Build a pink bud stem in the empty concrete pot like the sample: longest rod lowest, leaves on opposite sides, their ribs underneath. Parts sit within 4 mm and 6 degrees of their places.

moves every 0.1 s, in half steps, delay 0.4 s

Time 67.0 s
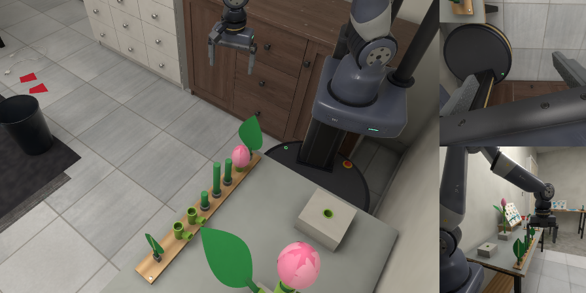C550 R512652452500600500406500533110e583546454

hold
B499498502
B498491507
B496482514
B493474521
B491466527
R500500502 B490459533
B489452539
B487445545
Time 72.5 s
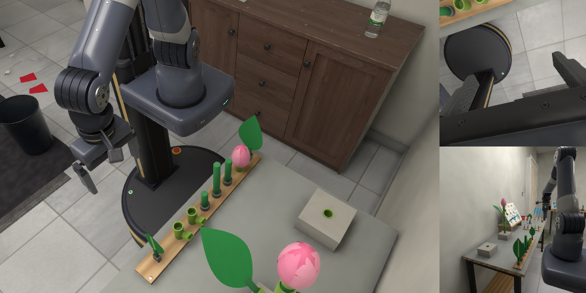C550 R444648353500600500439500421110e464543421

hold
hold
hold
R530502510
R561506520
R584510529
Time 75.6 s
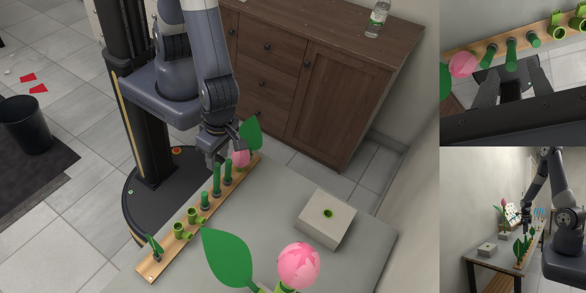C550 R501674376499600500439500421043e487541415

hold
hold
R498498500500500500460
R498500500500500500460
R500500500500500500460
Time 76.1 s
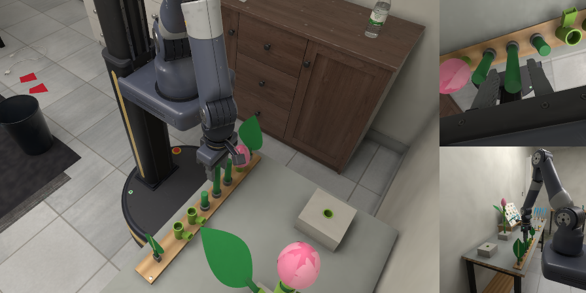C550 R501683377500600500439500421043e490546406

hold
hold
hold
R500494500
R500476500
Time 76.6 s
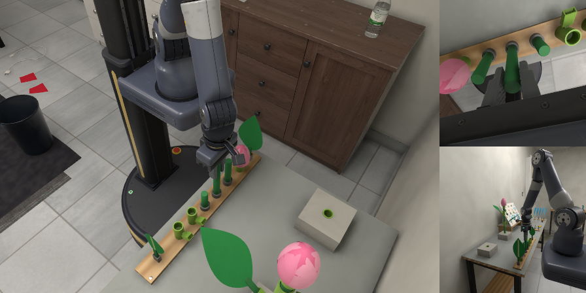C550 R501683377499600500439500421019e490546406

R504458499
R519444491
R538442485
R566456477
R589472470
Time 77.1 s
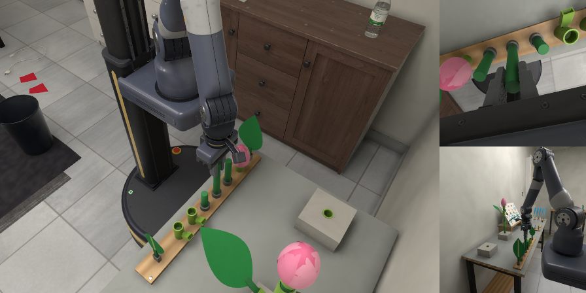C550 R502678376499600500439500421019e489543411

R599480467
R603480467
R601480469
R599480469
R599478469
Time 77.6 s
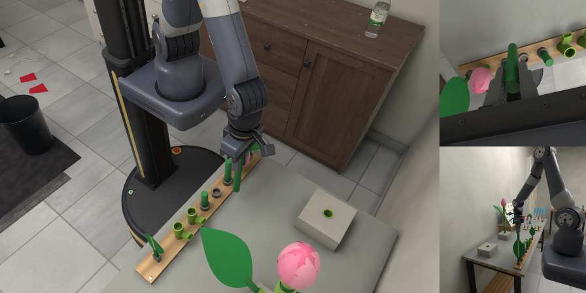C550 R521668370499600500439499421019e494543415

R599478469500500498500
R599484469
R597490469
R581502473
R560510480
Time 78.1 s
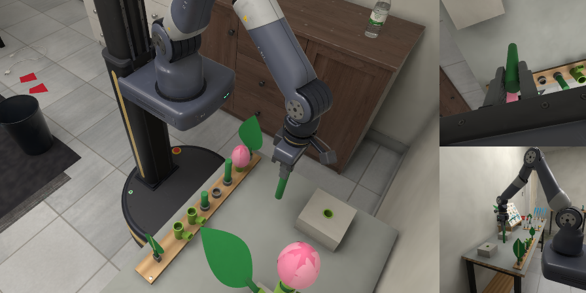C550 R549662361499600500439499421019e507549411

R531508490
hold
R498498500
hold
hold
